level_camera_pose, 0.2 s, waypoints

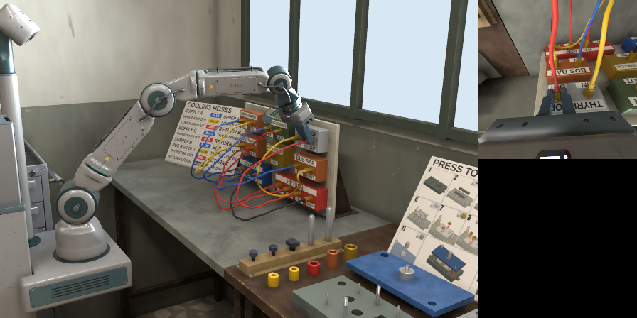R 217 346 1566, 45 85 27, -51 -1 86, 15. Base. Camera 611, 0 25 97, 100 0 0
R554586641545585527449499586015 B500500500

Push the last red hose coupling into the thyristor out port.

R554586641545585528449499586000
